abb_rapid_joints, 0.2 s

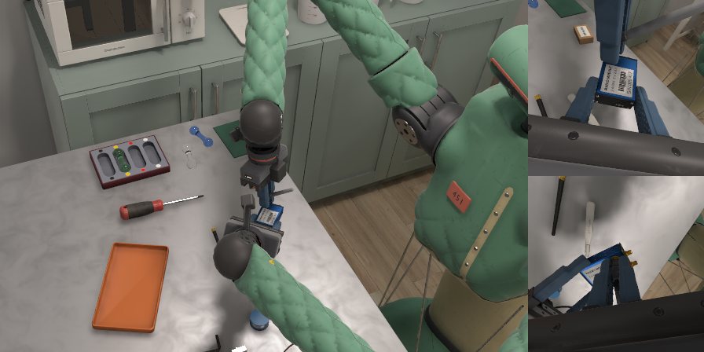R joints -19 130 27 133 128 -63 119, 531 -270 128, -5 12 -99, -93 -36 0, 9. L joints 92 17 -89 100 -32 66 -75, 560 -232 103, -70 -51 -50, -58 81 -1, 45. Torso joints 535. Camera 1140 473 1164, -44 -55 -71, -81 58 6
T_ROB_R: MoveAbsJ [-19.3,130.5,27.1,132.6,127.7,-63.1,118.9], vmax, fine, tool0;
T_ROB_R: g_MoveTo 8.9;
T_ROB_L: MoveAbsJ [91.8,17.4,-89.1,100.1,-31.9,65.9,-74.7], vmax, fine, tool0;
T_ROB_L: g_MoveTo 45.0;
Set_torso [535.1];

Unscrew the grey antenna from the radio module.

T_ROB_R: MoveAbsJ [-24.5,128.1,33.5,131.5,126.1,-69.7,90.6], vmax, fine, tool0;
T_ROB_R: g_MoveTo 0.0;
T_ROB_L: MoveAbsJ [91.8,17.4,-89.1,100.2,-31.9,65.8,-74.6], vmax, fine, tool0;
T_ROB_L: g_MoveTo 35.1;
